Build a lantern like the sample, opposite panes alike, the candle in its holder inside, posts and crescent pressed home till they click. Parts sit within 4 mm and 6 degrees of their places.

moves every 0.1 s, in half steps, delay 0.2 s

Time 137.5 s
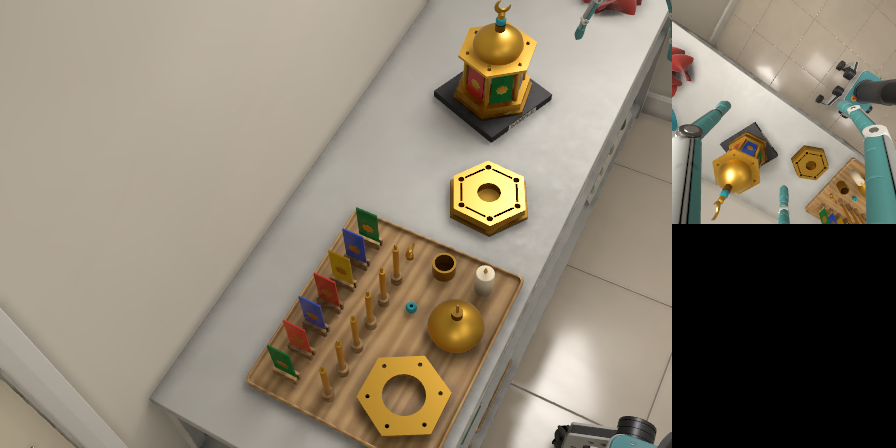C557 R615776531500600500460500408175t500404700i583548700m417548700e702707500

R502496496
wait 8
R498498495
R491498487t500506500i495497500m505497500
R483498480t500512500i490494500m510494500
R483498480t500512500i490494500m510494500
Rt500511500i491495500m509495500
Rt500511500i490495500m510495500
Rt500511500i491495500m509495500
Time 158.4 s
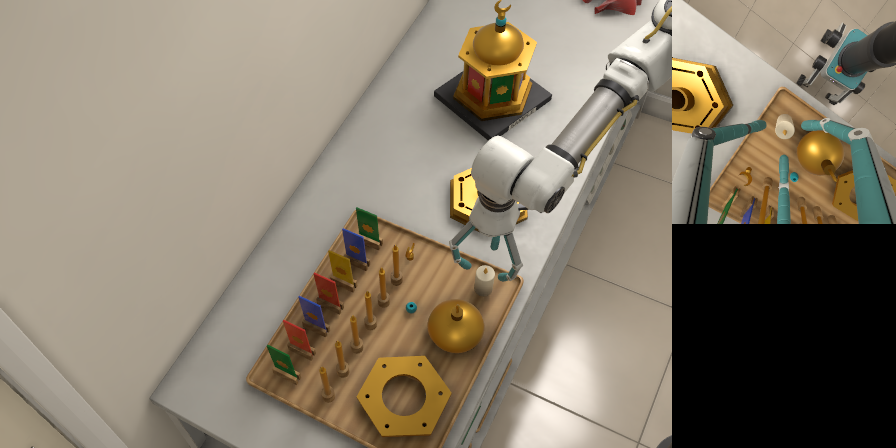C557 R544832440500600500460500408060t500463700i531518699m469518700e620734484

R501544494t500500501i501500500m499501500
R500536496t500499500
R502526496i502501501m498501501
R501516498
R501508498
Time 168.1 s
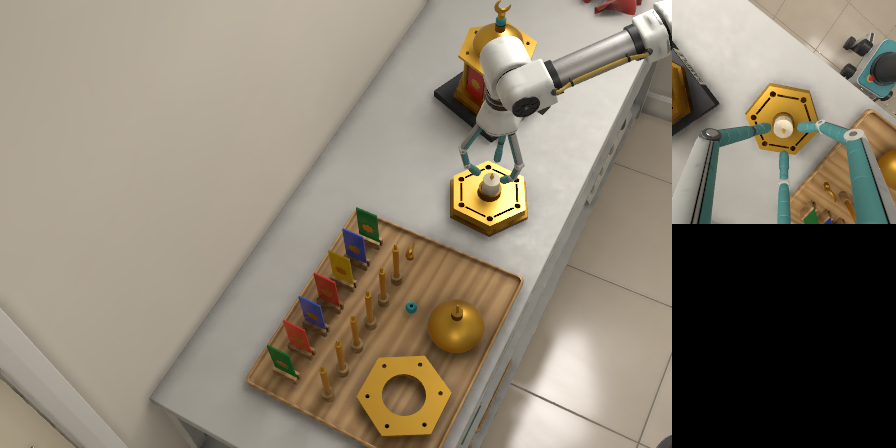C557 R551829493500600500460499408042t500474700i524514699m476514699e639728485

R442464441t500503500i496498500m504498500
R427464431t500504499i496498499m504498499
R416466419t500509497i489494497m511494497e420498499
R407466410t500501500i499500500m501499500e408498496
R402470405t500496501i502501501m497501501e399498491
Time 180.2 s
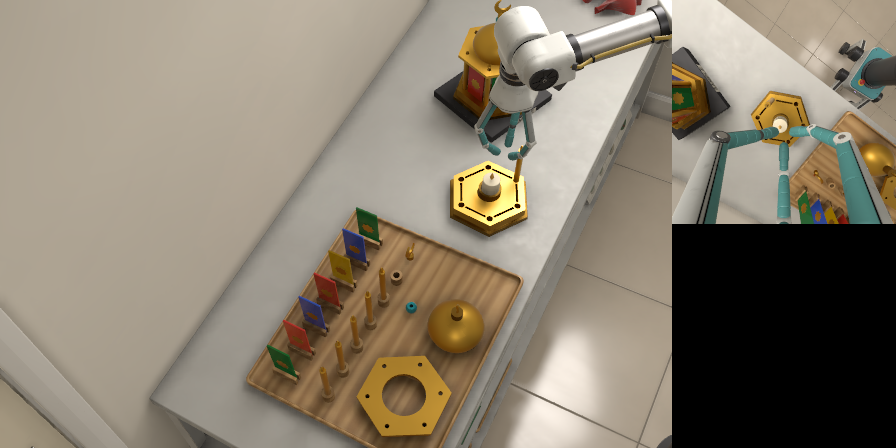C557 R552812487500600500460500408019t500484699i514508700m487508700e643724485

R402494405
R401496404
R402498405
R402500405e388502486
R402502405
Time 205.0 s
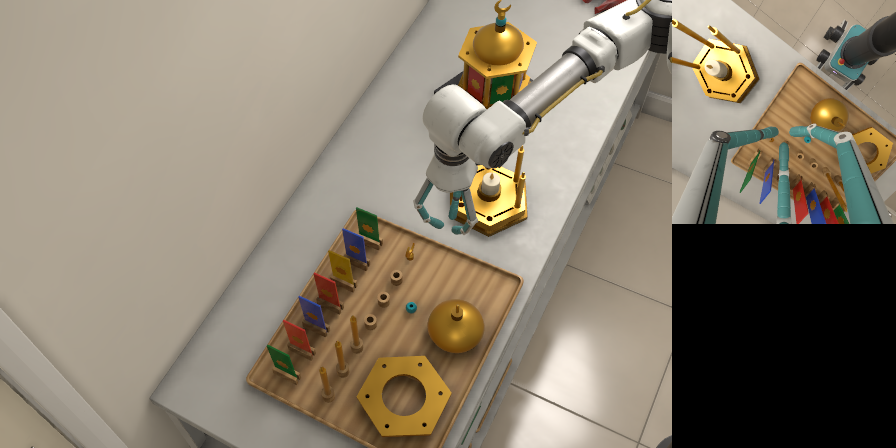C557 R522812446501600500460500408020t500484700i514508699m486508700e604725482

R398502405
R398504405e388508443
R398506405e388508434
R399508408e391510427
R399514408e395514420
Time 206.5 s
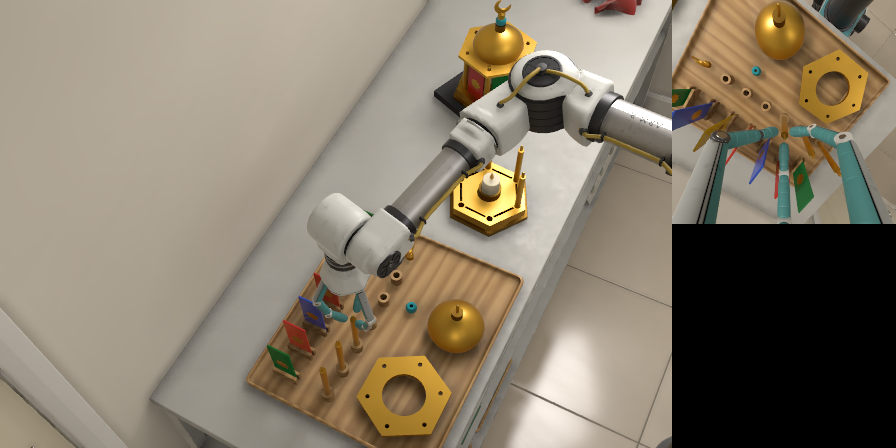C557 R481823410500600500460500408020t500484700i514508699m486508700e560733454

hold
Rt500505500i496497500m504497500
hold
R500498496t500505500i496498500m505497500
Rt500505500i496498500m505498500
Rt500505500i496498500m505498500
R502498496t500505500i496498500m505497500
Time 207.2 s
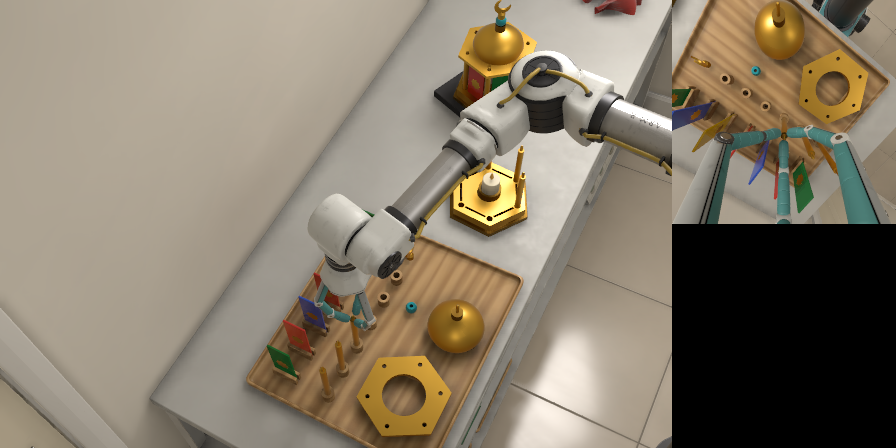C557 R481824410500600500460500408010t500489700i510506699m491505700e560734454

Rt500501499i498499499m502499499
Rt500505498i493496497m507496497
Rt500509496i488493494m512493494
Rt500511496i486492494m514492494
R502496496
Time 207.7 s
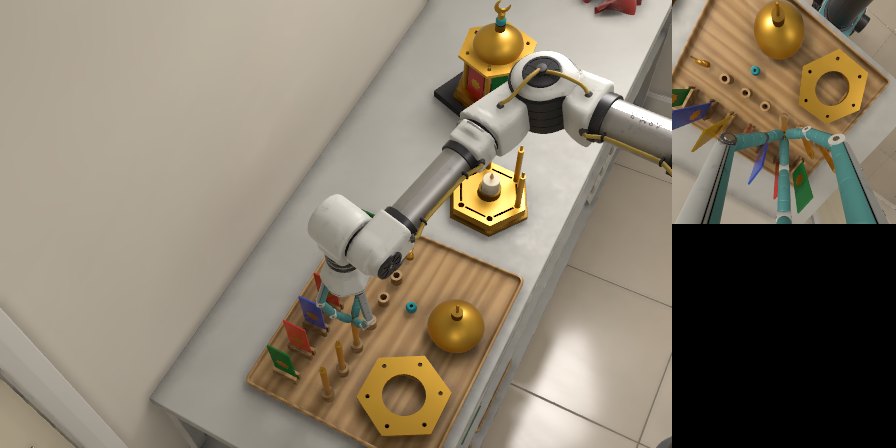C557 R481824410500600500460500408002t500493699i507504699m494503699e560734454

R502494496m513492494
R501486498
R501476498
R501462498
R503446499
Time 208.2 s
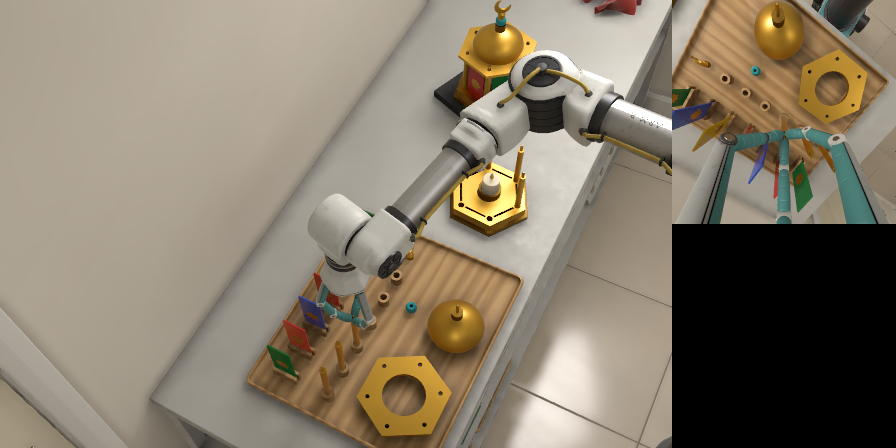C557 R481823410500600500460500408001t500493699i507504699m495503699e560733454

R512438515
R528440541e532468534
R547450571e555470555
R560462593e573474564
R569474607
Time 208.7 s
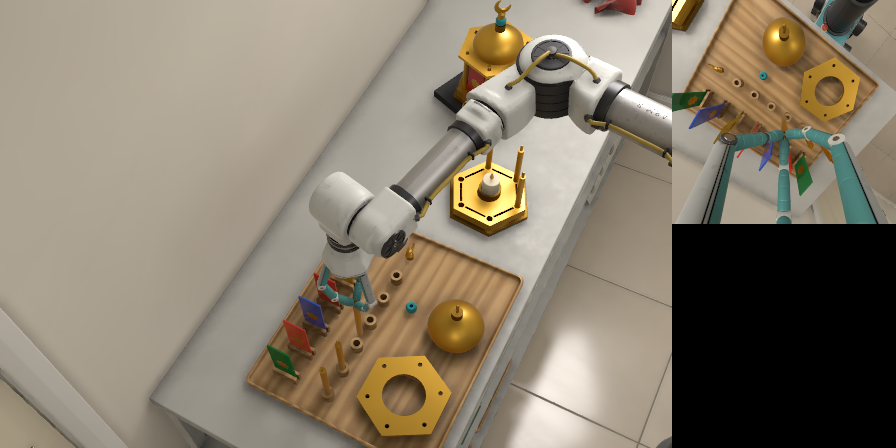C557 R483812414500600500460500408001t500494699i507504699m495503699e563729457

R571478612
R573486611501500498500
R573488611
R573486611e592488549
R573488611
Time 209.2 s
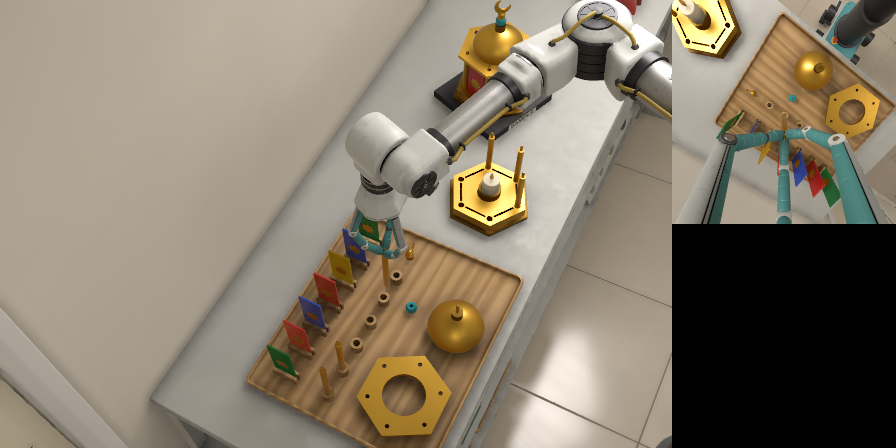C557 R497808437500600500460500408001t500493699i507504699m495503699e580725471

R573490611
R573490613
R573492613
R573492613e585496523
R573494611i487492494m514493494e585496519
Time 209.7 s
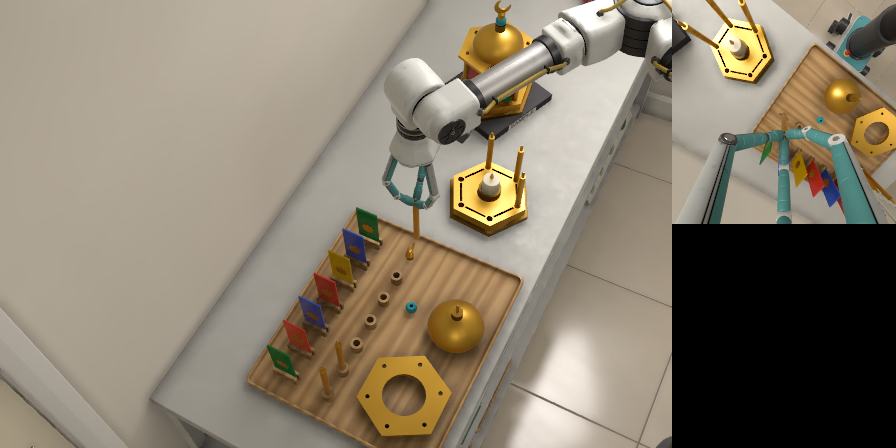C557 R514806464500600500460500408001t500493699i507504699m495503699e604723482

R573496613e578496515
R573500613e575500511
R573504613
R566510603
R557518587
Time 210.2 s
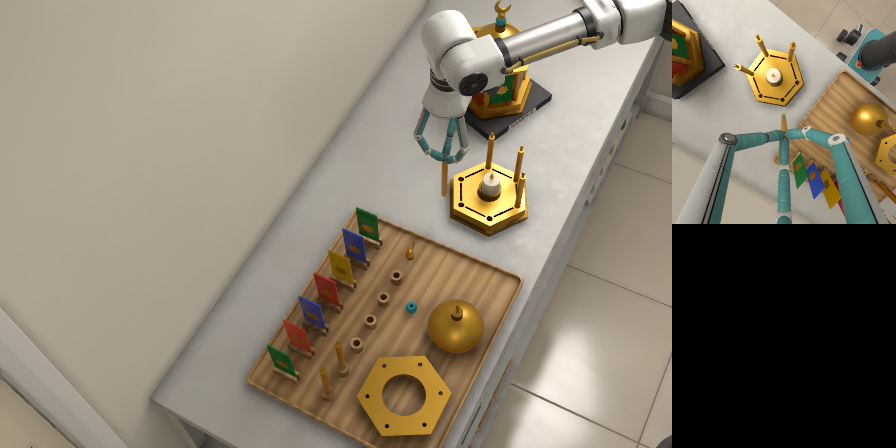C557 R528806486500600500460500408001t500494699i507504699m495503699e618723485

R541524561
R525528535
R512524513
R504516502
R502508496
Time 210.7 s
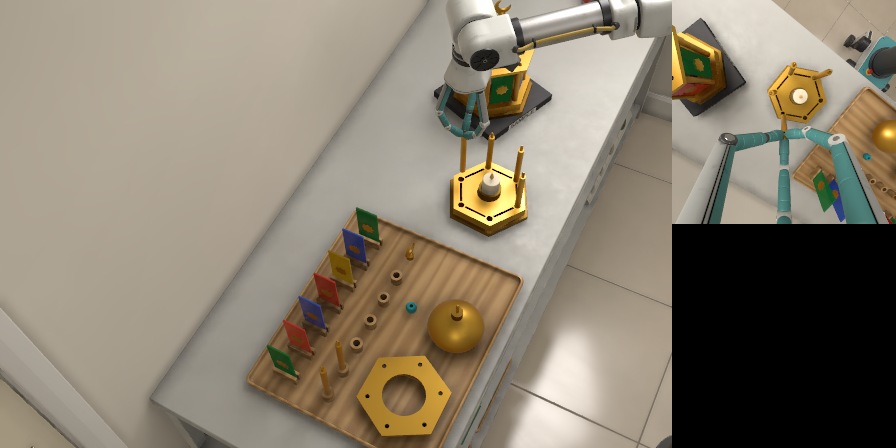C557 R537811502500600500460500408001t500494699i507504699m495503699e627724485

R502502496
hold
hold
hold
hold
hold
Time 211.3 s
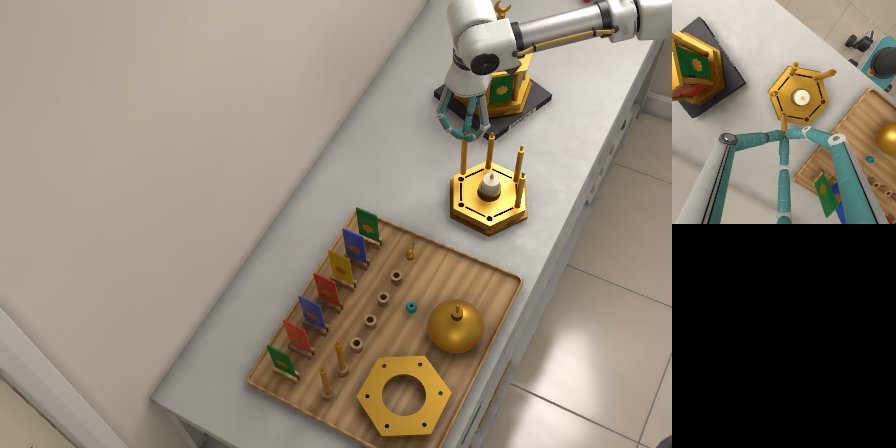C557 R537813502500600500460500408001t500494699i507504699m495503699e627725485

R499506497
R496514498
R496520498
R497518496
R500514496
R502510496
R502508496
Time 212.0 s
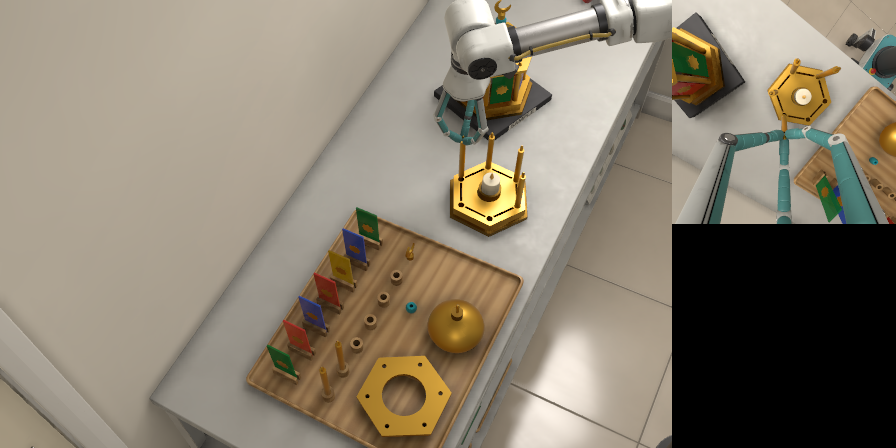C557 R537816502500600500460500408001t500494699i507504699m495503699e626726485

R502506496
R502506496
R502506496
R502504496
hold
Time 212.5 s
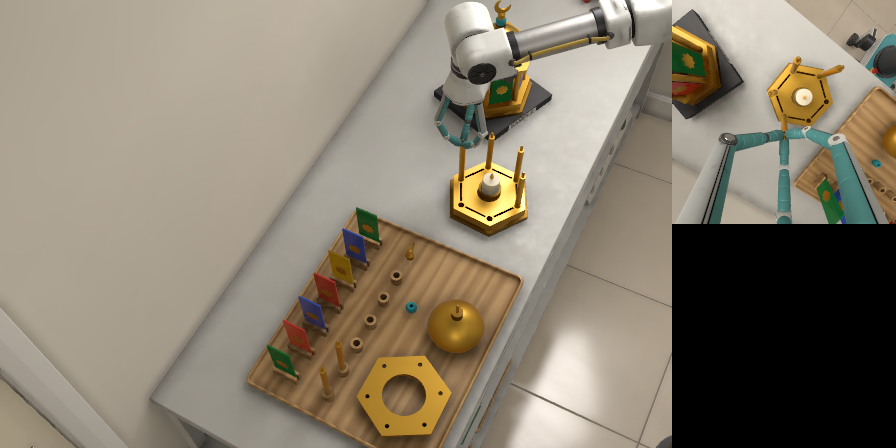C557 R537819502500600500460500408001t500494699i507504699m495503699e626727485

hold
hold
R502504496
R504510497499500502500
R505518498
R505520498
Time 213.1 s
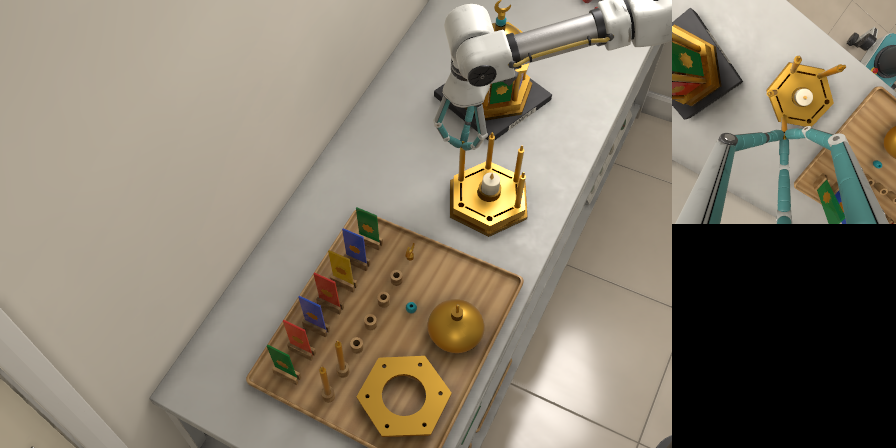C557 R537819502500600500460500408001t500494699i507504699m495503699e626727485

R504520497e498502499
R502520496e491502500
R502524496
R504530497
R505532498
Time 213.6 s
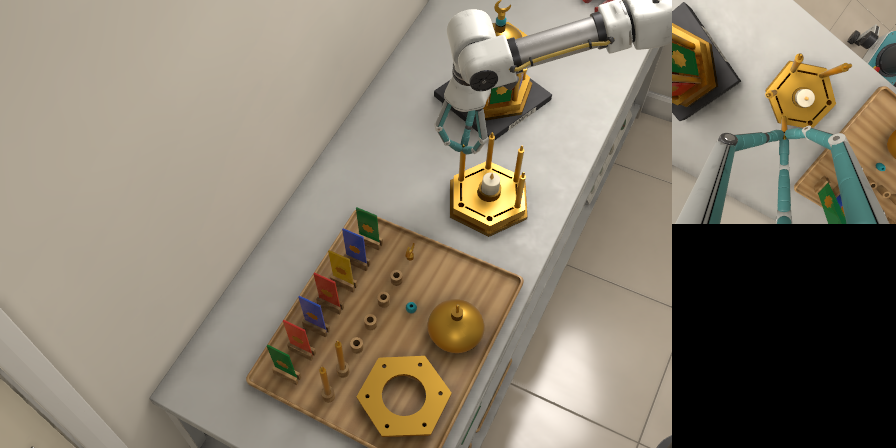C557 R537823502499600500460500408001t500494699i507504699m495503699e626728485

R505532498
hold
hold
R505522498
R507510499
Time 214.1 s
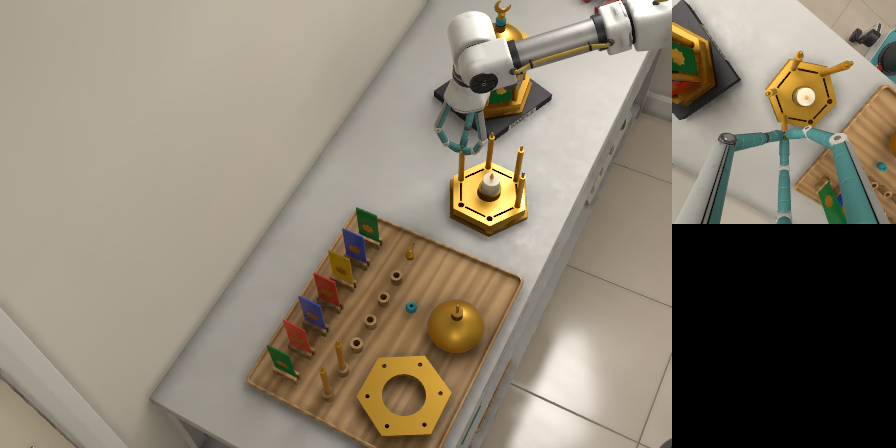C557 R537823502498600500460500408001t500494698i508504698m495503698e625728485

R505502498
R506496496
R505494496
R503492495
hold
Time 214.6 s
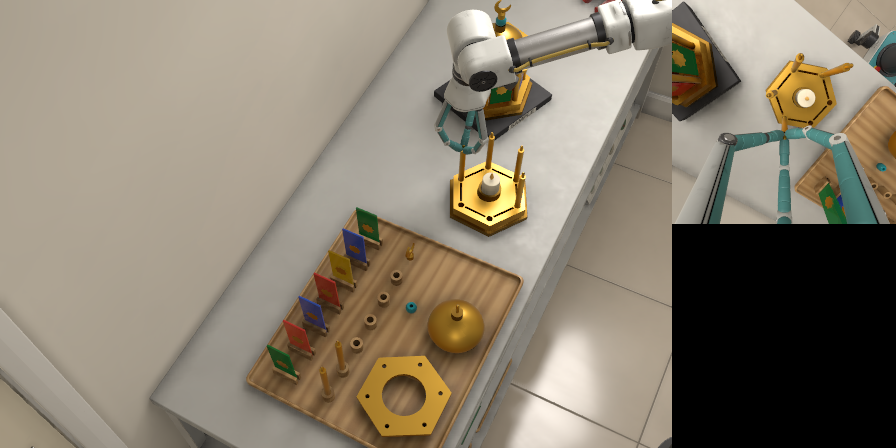C557 R537823503500600500460499408001t500494699i507504698m495503699e626728485

hold
hold
hold
Rt500505498i493496497m507496497
Rt500501500i500501500m501500500
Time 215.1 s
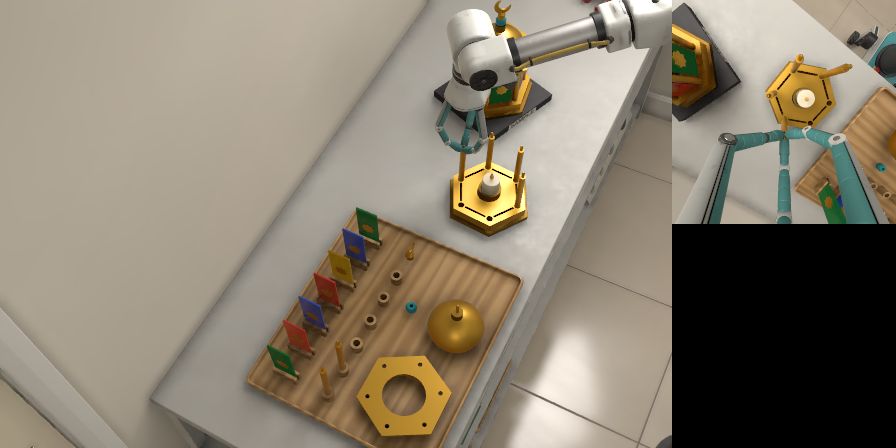C557 R537823502500600500460500408001t500494699i507504699m495503699e626728485

Rt500499500i501501500m499501500
Rt500499500i501501500m499501500
Rt500498500i502501500m499501500
Rt500498500i502501500m498501500
Rt500493500i505503500m493503500
Ri504502500m494503500
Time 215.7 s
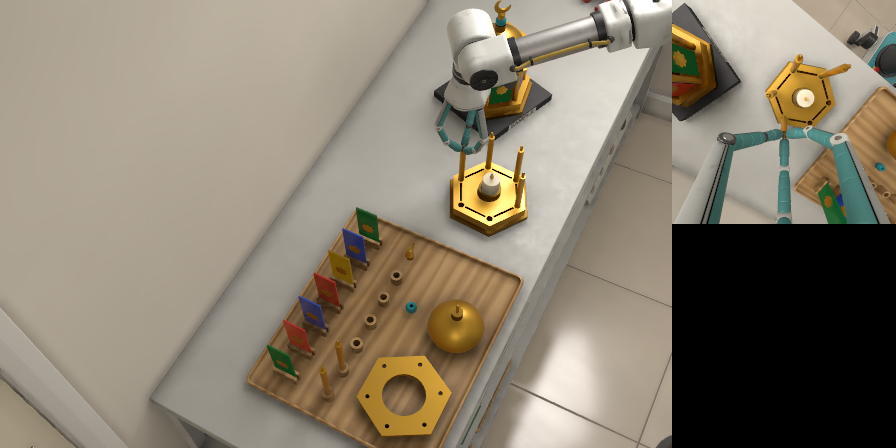C557 R537822502500600500460500408007t500490699i510506699m493505700e626728485

hold
Rm498501500
R502490496
R502478496
R497464489
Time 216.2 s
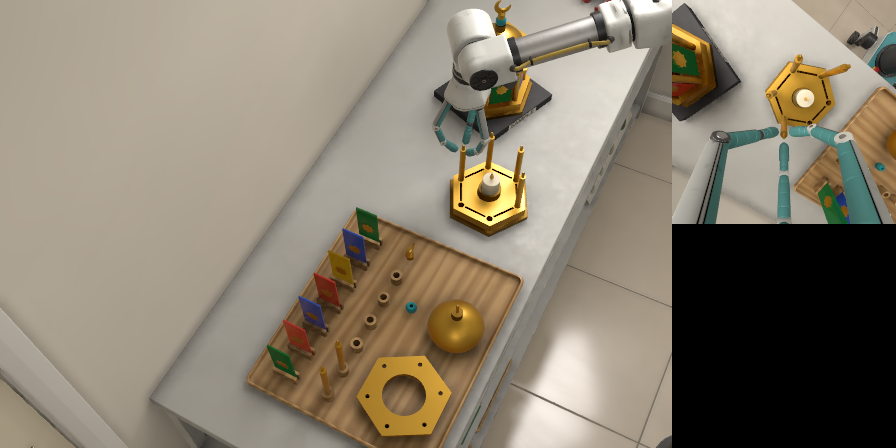C557 R537822502500600500460500408019t500484699i514508699m486508700e626728485

R489452477
R475452456
R460460433
R447472410e454492497
R439480395e442492495
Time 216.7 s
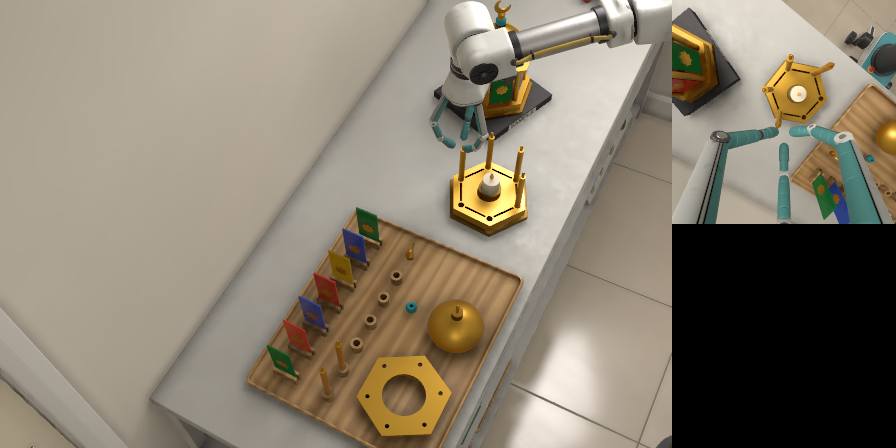C557 R534814497499600500460500408020t500484699i514508699m486508700e625726485

R433486385
R433490381
R430492381
R429494379
R431496380500500500500e415504477
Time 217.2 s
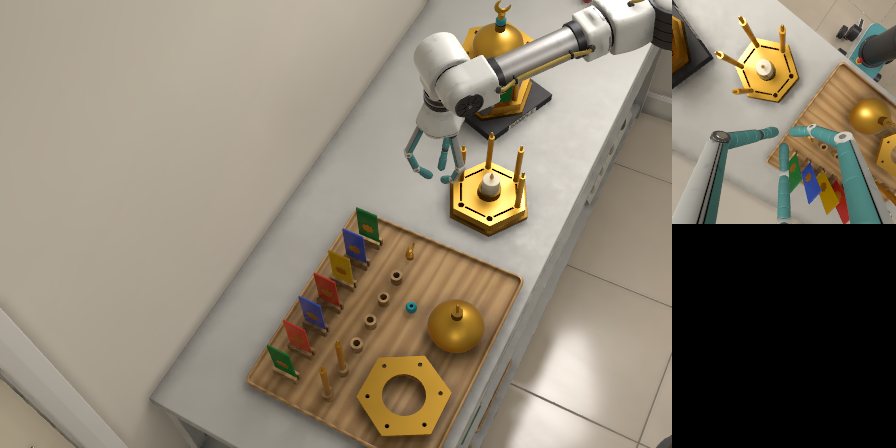C557 R522812476500600500460500408020t500484699i514508699m486508700e614725484

R431496380e411498473
R431498380
R431500380
R430498381
R430500381
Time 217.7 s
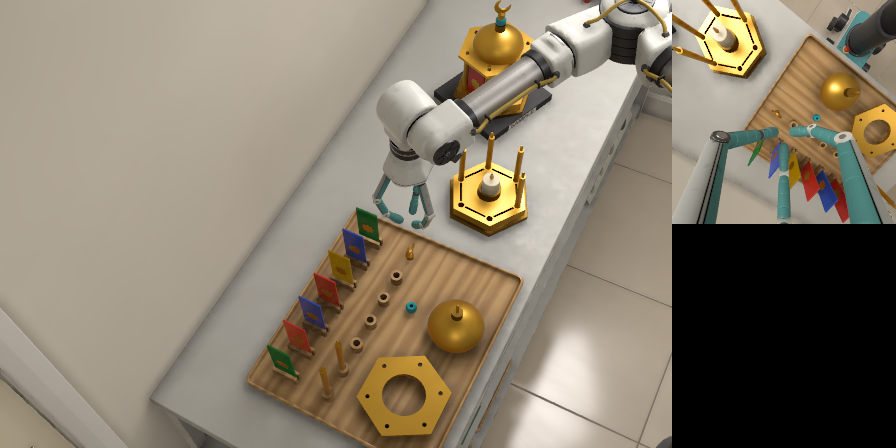C557 R505812449500600500460500408020t500484699i514508699m486508700e591725477

R431500380
R431502380e409504440
R431504380
R430506381
R430512381
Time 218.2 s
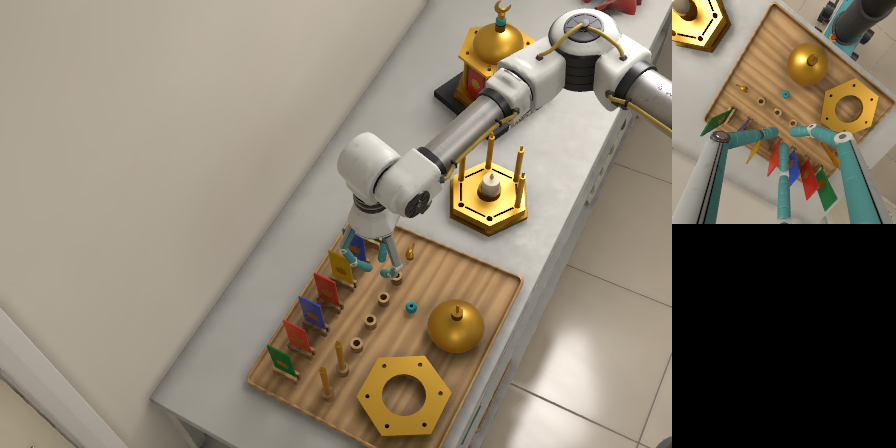C557 R492812426500600500460500408020t500484699i514508699m486508700e575727468

R432516382
R440524393e429518419
R453534416
R470540444
R486540470
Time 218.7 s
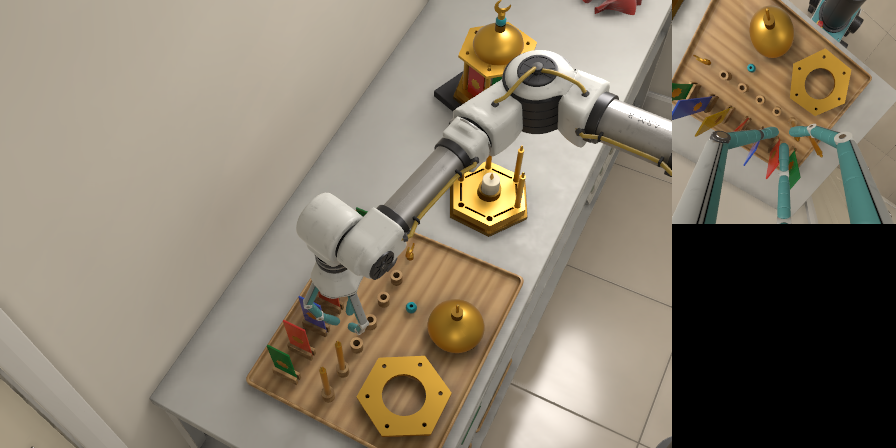C557 R477816403500600500460500408020t500484699i514508699m486508700e557730451

R495532488
R502522496
hold
hold
hold
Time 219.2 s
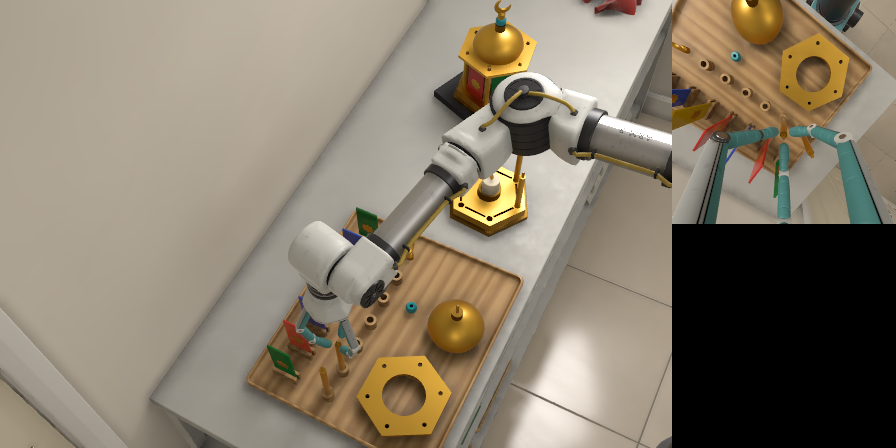C557 R474823398500600500460500408020t500484699i514508699m486508700e552734444

hold
Rt500505500i497498500m504497500
R501498498
Rt500505500i497498500m505498500
Rt500505500i497498500m505498500
Rt500505500i497498500m505498500
Rt500505500i497498501m504497500
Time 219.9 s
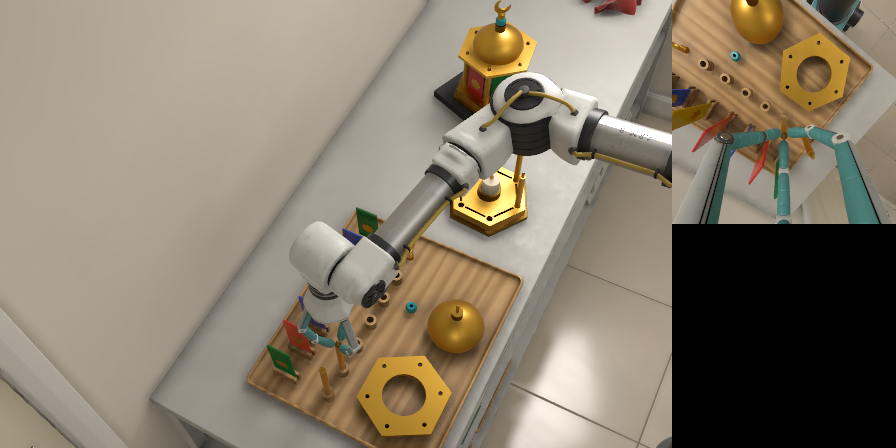C557 R474824398500600500460500408011t500489699i511506699m490506700e553734444

Rt500501500i496498500m501499500
Rt500503499i496498498m505497498
Rt500507497i492495496m510494495
Rt500510496i489494495m513493494
Rt500507497i491495496m510495496
